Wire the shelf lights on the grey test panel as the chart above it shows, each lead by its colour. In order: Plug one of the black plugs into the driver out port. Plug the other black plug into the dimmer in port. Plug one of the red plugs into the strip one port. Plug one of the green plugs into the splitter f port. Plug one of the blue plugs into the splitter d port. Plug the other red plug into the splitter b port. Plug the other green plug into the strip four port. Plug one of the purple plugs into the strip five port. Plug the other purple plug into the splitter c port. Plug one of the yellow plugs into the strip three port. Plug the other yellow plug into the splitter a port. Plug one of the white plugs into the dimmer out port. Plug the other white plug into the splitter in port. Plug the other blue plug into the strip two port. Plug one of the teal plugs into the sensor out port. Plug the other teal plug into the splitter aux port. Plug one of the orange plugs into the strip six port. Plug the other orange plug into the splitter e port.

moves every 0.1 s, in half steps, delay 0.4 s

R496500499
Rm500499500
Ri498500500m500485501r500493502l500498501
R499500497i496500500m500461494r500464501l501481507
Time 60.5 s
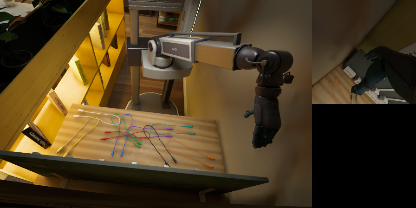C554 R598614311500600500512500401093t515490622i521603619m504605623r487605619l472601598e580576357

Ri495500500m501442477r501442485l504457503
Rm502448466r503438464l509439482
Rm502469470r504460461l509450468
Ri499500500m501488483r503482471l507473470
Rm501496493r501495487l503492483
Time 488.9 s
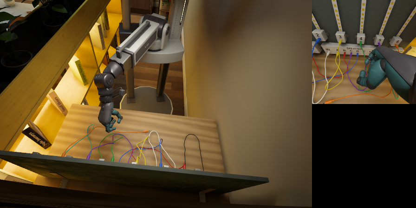C554 R471676340547588489462509408007t517529604i518567605m506536587r491532578l482532570e464630395

R552590528496470501500
R545586524496474499500
R537572517498482499500
R528558510500488500500
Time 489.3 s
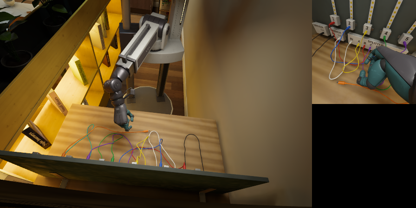C554 R487690350547588500495503400007t517529604i518567605m506536587r491532578l482532570e470641400

R519540506500494500500
R510524501
R504510499
hold
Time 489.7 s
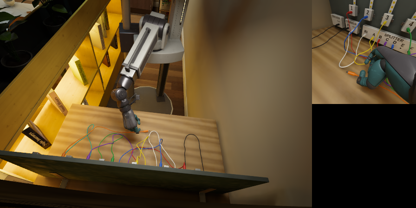C554 R496707355547588506511500401007t517529604i518567605m506536587r491532578l482532570e474656402

hold
R511516499501496496500
R522534499501494492500
R526542498501496492500
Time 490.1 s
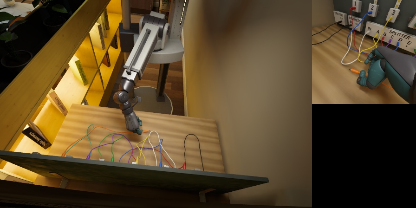C554 R498712356547588506513500401007t517529604i518567605m506536587r491532578l482532570e476661402

R526542498501498496500
R523538501
R516530501
R508524501
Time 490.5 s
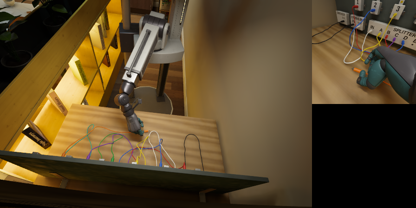C554 R502716356550586508516500401007t517529604i518567605m506536587r491532578l482532570e477665401

R503516499
R500510500
R500510500
hold
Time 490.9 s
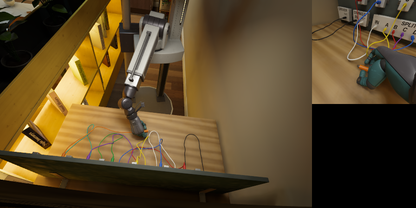C554 R506724356551586508516500401007t517529604i518567605m506536587r491532578l482532570e480672401

Rt500499501
Rt500501500
Rt500504501i500497501
hold
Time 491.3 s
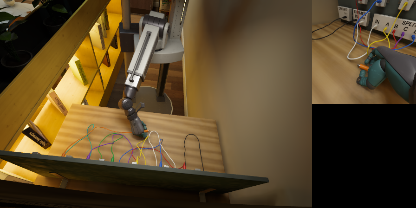C554 R506725356551586508516500401007t517529603i518567604m506536587r491532578l482532570e480673400

Rt500504501i500497501
Ri500496500
Rt499502500
Rt499502500i500496500
Rt499502500i501496500
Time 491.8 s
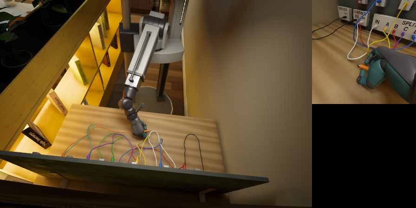C554 R506725356550586508516500401004t518531604i518565604m506536587r491532578l482532570e480673400

Rt499503500
Rt499498501i501496500
Rt499505498i500495498m500500499r500499498l501500500
Rt500511495i502490494m500498496r500499496l501499497
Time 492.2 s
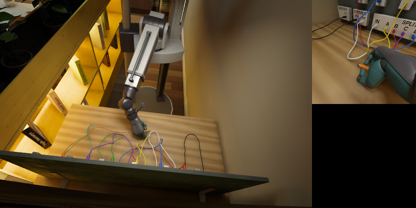C554 R506725356550586508516500401000t519533603i519561603m506536586r491532578l482532570e480673400

Rt501517492i503486491l501499496
R498498499m500498496r500499496l502499496
R497488497501502498500t500516492i501486490m500498496r500499496l502500496
R491468495501508498500t500514493i503488492m500499496r500499496l502500496
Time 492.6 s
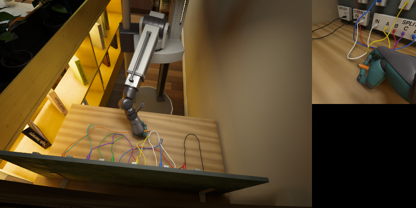C554 R506725356550586508516500401000t519533603i519558603m506536586r491532578l482532570e480673400

R486452491502514501500t500509495i502492495m500499496r500499496l501499496
R482442485504524501500t500507496i501493496m500499496r500499496l500499496
R479438480506534500500m500499496r500499496l500499496
R479442476506540500500m500499496r500499496
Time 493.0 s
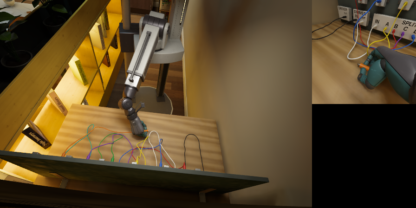C554 R506724356550586508516500401000t519536603i519557603m506534582r492531574l483531566e480672401

R479452474506544500500t501509494i502490494m501499496r500499496l500500498
R478460471507544498500t501511493i502489493m500500496r500500496l500501499
R478468471505544497500t502512492i502488492r500500496l500501499
R480476472505544497500t502514491i500487491m500501498
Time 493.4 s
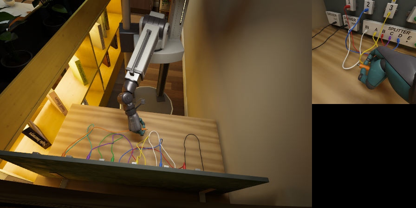C554 R502712353551586502498503400000t518536604i519558604m506532576r492529570l483530560e481661403

R481480470505544497500t503515490i500486490m500500498r500500497
R481486470505542497500
R479492470505542497500m500500499
R477496469505544497500
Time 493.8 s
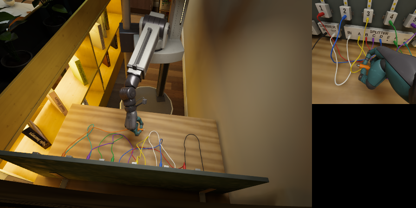C554 R497702347551585489466508406000t517536604i522558603m507532572r492529566l483531557e485653403

R475500466505544497500
R474502466504544495500
R472506463504544495500
R467510461504544495500
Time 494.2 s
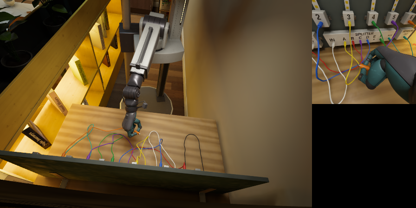C554 R493699341548585478441513420000t518536604i520558603m507532570r492529564l483531556e489649400

R462512457504544495500
R458518456504544495500
R455522453502544494500
R451526452502540494500
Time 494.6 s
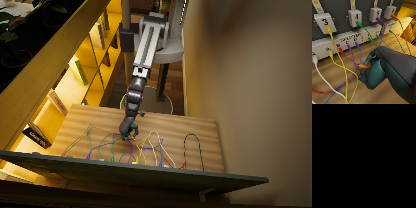C554 R486699333540585465417518448000t518536604i520558603m507532570r492529564l483531556e492649392

R449530451502536494500
R451530450501532496500t501514491i502487491
R456528449501526496500t502513493i502488493
R465524454501518498500t501508496i501492496l501500500
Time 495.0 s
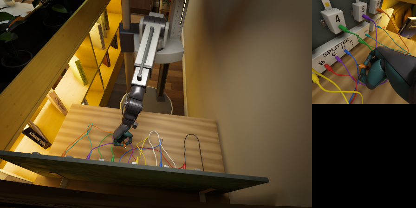C554 R477703323531584455405523478000t518536604i520558603m507532570r492529564l483531556e491651379

R475518462500512500500t501507496
R486512474
R492506485500504500500t501508495
R496502492
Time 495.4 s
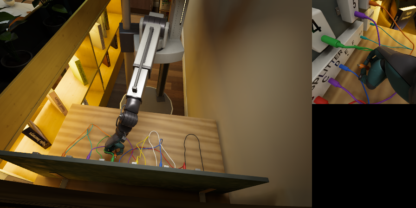C554 R466709312523583449404527501000t517537604i520558603m507532570r492529564l483531556e486656364

hold
hold
R499500489498500499500t501509495i501491495l500500501
R498498482496502499500t502510494i502490494
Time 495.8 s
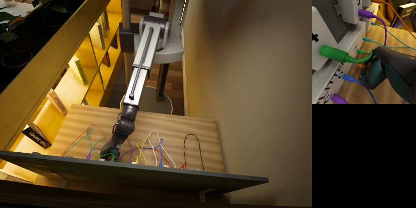C554 R462712306519583448404527508000t517536605i519558604m507532570r492529564l483531556e484659357

R496498480t502511494i502489494
R498500482500502500500
R498500482500502500500t502511493
R499500485
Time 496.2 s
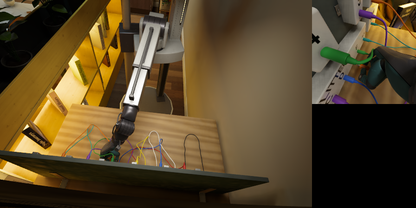C554 R462712306519583448404527508000t517536605i519558604m507532570r492528564l483531556e484659356

R499500485
R499500485t503512493i498489493
Rt504514491i499487491
Rt505516490i499485490
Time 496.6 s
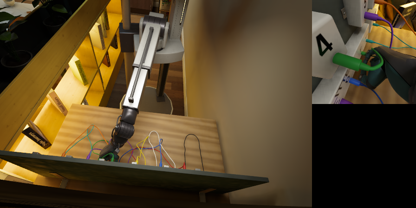C554 R461711301518582446404527509000t516536605i523557604m507532570r492529564l483531556e484659353

Rt507518489i501484488
R500504494t508519487i503482486
Rt509524482i505478482
R500506494501500504500t509526480i505477480
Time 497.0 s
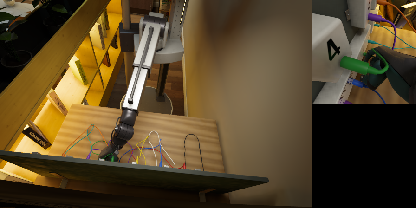C554 R461711299518582446404527509000t513537604i522557604m507532570r492529564l483531556e483659351

R500504494501500509500t510526479
R502504494502500511500i506478480
R501502496502500511500
Rt511526478
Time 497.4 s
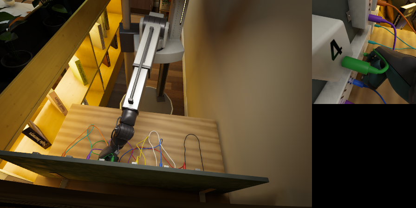C554 R461710299518582446404527509000t511538604i520556603m507532570r492529564l483531556e483659351

R501502496501500503500
R501502496499500502500
R501502496
hold
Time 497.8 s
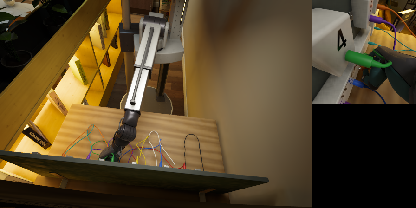C554 R461711299511584447402519509000t510538604i520556603m507532570r492529564l483531556e486660350

R501502498t511525480i505478481
R503502505t511522483i505480484
R502502513t510521484i504481485
R502500518t510518487i503484488r500500498l501500500
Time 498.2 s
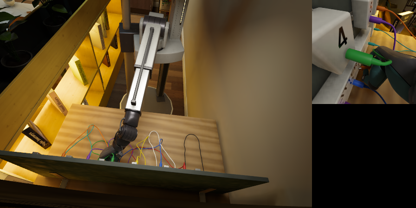C554 R461711299510584446402518509000t509538604i520556603m507532570r492529564l483531556e487661350

R502500520t509513491i502488492m500499498r500500497l501500498
R502500520t508509494i501492495
R501500517m500500499r500500499l501500500
R499500510t505510493m500501501l500500502
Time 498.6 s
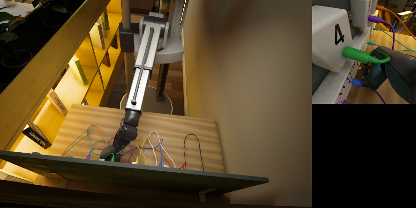C554 R461711300510584447402518509000t510538605i520556603m507532570r492529564l483531556e487661352

hold
Ri502491495
hold
R500500500t503510494l501500501
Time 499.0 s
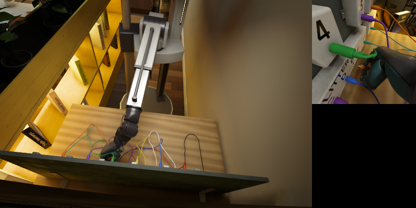C554 R461711305510584447402518509000t515536606i519557603m507532568r492528562l483531554e488660356

R501500504
R501500511
R502502520502500501500
R502504530501500503500
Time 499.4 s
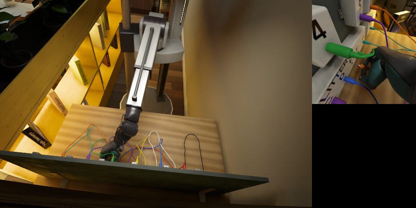C554 R461711305510584447402518509000t516536605i520557604m507532569r493528563l483531556e487660356

R504508539500498506500
R504514544501498509500
R506524540502498511500
R504530531503498516500t502512493i501490494
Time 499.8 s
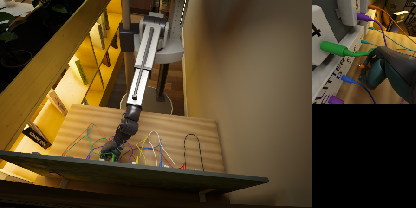C554 R461711308510584447402518509000t516536605i520557604m507532570r493528563l483531556e488660359

R502536520502498513500t503513492i502488493
R501540511501500511500t503515491i502487492
R500538506502500507500t503514492i503488493
R501530503t502510494i502492495
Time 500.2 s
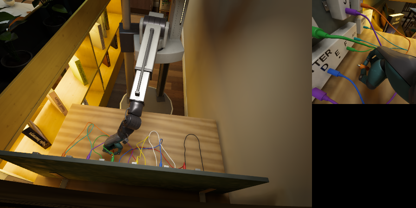C554 R462714317505585448401511508000t516536605i520557604m507532570r493528563l483531556e491664368

R500520500
R499512497
R498510499t502512493i501490494
Rt502513493i501488494
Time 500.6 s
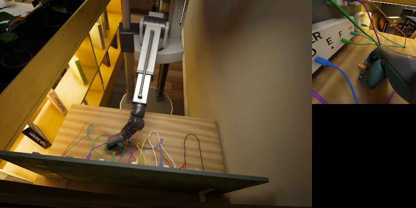C554 R462722320498586449400502507000t516536605i519557603m507532570r493528563l483531556e494672370

Rt502515492i502487493
Rt502516490i502486491
Rt502517490r499501500l500500501
Rt501512493i502491494m500500503r499500503l501500503
